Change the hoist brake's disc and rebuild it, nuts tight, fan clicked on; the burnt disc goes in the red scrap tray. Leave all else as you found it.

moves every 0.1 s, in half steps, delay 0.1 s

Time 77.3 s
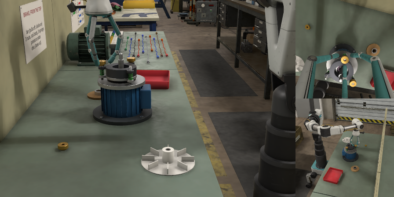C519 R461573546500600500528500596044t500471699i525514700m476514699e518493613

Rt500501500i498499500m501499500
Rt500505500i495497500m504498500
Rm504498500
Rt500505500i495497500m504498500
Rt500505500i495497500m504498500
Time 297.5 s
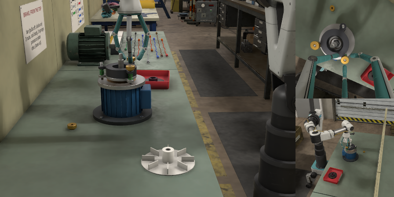C519 R484574560500600500481500598044t500472700i524515700m475514700e535501632

R501498498500338500500
R501496498500338500500
R504498498500336500500e505508506
R503498500500336500500
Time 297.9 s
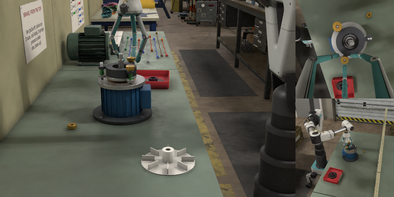C519 R484574560500600500411500546044t500472700i524515700m475514700e535502632

R501498498500346500500
R501498498500388500500
R502498497500436500500i503499500
hold
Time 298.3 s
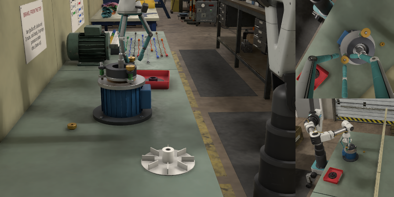C519 R484575560500600500402500480044t500472700i524514700m475514700e535503633

hold
hold
hold
Rt500506500i495497500m505497500
hold
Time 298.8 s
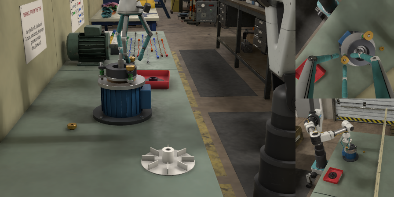C519 R484575560500600500403500476044t500472700i525514700m475514700e535504632

Rt500506500i495497500m505497500
Rt500506500i495497500m505497500
Rt500506500i495497500m505497500
R502498497500508500500t500506500i495497500m505497500
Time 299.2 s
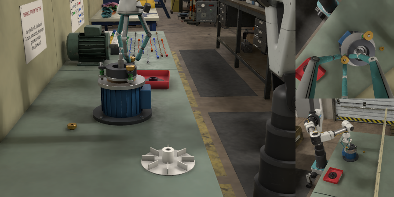C519 R484575560500600500403500476027t500481700i517510700m483510700e535504632

R502498497500550500500t500501500i495497500m501499500e506496502
R502498497500598500500t500505498i495497498m506497498
R501498498500636500500t500510496i489494495m513492495
R501498498502652501500t500516494i483491492m519488492e507492505
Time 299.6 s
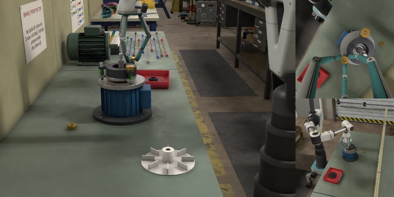C519 R484575560500600500400500507023t500482700i515509700m484510700e535503632

R501496498502660501500i483490493
R502496497502662501500
R502496497500662500500e507494505
R501496498499662502500i483491494
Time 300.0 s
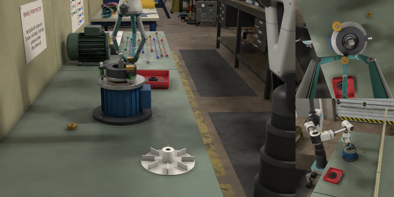C519 R484575560500600500441500581022t500483699i515508699m485509699e535502632

R501496498499664502500
R502496497500664500500e504490501
R502496497500664500500
R502496497500662500500
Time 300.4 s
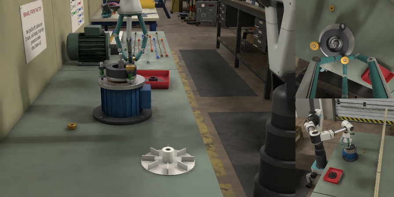C519 R484575560500600500526500596022t500484699i515509699m485510699e535500632

R504496498500662500500
R504496498500662500500t500513496i482491493m517487493e504492501
R504496498500664500500
R502496497500664500500
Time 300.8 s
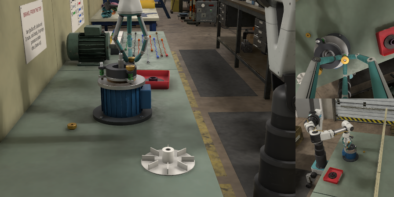C519 R484575560500600500592500540022t500483699i515509699m485510699e536499632

R502496497500664500500
R502496497500662500500e504490501
R502496497500662500500
R502496497500662500500
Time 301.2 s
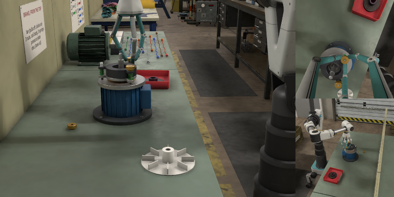C519 R484575560500600500588500453022t500483699i515508699m485510699e536497632

R502496497500664500500i481492493m516486493
R502496497500664500500e504490501
R502496497500664500500
R502496497500656500500
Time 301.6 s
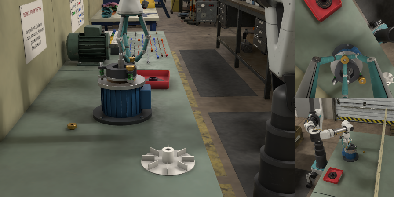C519 R484575560500600500518500402022t500483699i516508699m486509699e536496632

R502496497500614500500
R502496497500566500500i481494493m515486493
hold
hold
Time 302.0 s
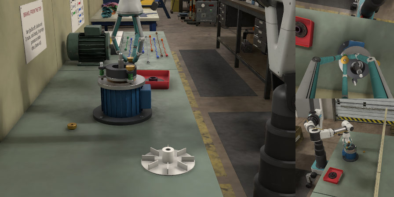C519 R484575560500600500460500408022t500483699i515508699m485509699e536495631

hold
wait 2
Rt500507498i490497497m508493497
R502496497500492500500t500501500i500500501m500500501
R502496497500452500500t500499500i501501500m499500500e503502502
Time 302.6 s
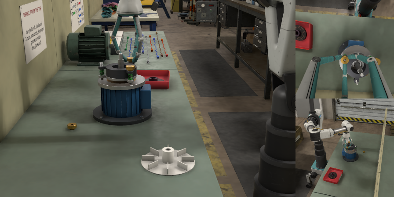C519 R484575560500600500458500409023t500482699i515508699m485509700e536495631

R502498497500406500500t500499500i501501500m499501500
R502498497500370500500t500498499i502501499m499501499
R501498498500354500500t500498499m498502499e504508505
R501498498502348501500t500492500i507504500m493504500
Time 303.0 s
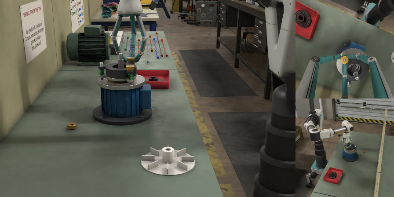C519 R484575560500600500506500400028t500479699i517510699m483510700e536496632

R501498498502346501500m493504500
R502498497502344501500
R502498497500344500500e502512504
R504498498500344500500i501501500
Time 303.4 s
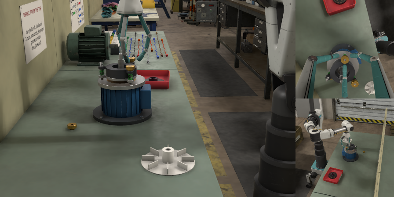C519 R484575560500600500579500439043t500472700i524513699m476514699e536497632

R503498500500344500500
R503498500500344500500
R501498498502344501500e502510504
R502498497502344501500
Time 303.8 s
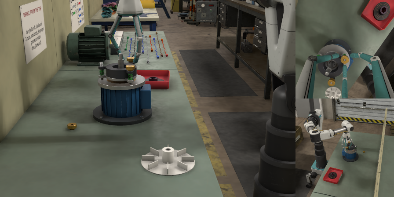C519 R484575560500600500598500520044t500472700i524514699m476514699e536499632

R502496497500344500500
R504498498500344500500e505510506
R501498498500344500500
R501498498500344500500
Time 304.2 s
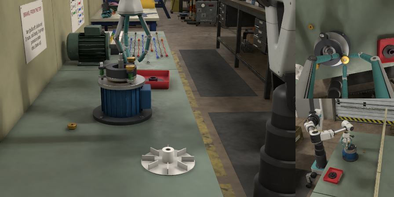C519 R484575560500600500549500587044t500472700i524514699m476514699e536500632

R502496497500344500500e504508505
R502498497500344500500
R502498497500344500500
R502498497500346500500e504508505
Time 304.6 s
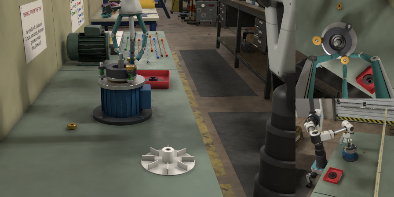C519 R484575560500600500465500594044t500472700i524514699m476514699e535502632

R501496498500352500500
R503498500500392500500
hold
hold
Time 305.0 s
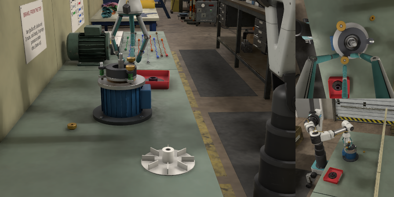C519 R484575560500600500411500547044t500472700i524514699m476514699e535502632

R501496498502492501500
hold
hold
R502498497500500500500
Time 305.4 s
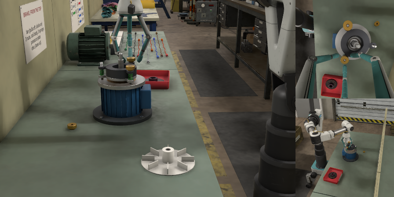C519 R484575560500600500409500541044t500472700i524514699m476514699e535502632

Rt500505500i496498500m504497500
hold
Rt500505500i496498500m504498500
Rt500505500i496498500m504498500
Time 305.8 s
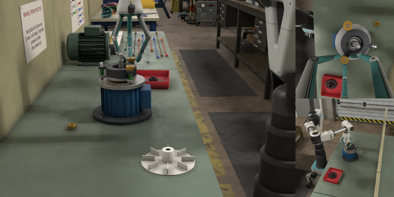C519 R484575560500600500409500541034t500477699i521512699m479512699e535502632

Rt500505500i496498500m504498500
Rt500505500i496498500m504498500
R501498498500528500500t500505500i496497500m504498500
R501498498500574500500t500500499i496497500m500499500
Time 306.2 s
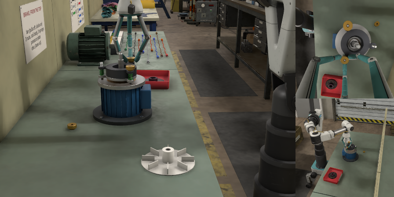C519 R484575560500600500410500543025t500482700i516510699m483510700e535502632

R501498498500620500500t500502500i499499500m501499500e507496505
R502498497500646500500t500510497i489495496m511492496
R504498498500658500500t500517494i480492492m520487492
R504498498500662500500t500517494i479492492m519487492e504494501
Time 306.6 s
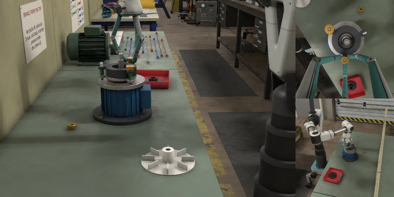C519 R484575560500600500460500592022t500483699i516507699m486511699e535502632

R501496498500658500500m517485492
R501496498502650501500t500515495i478493492m515484493
R501496498502640501500t500516495i476493491m517483492e505494503
R501496498500628500500t500518494i473492490m519481491
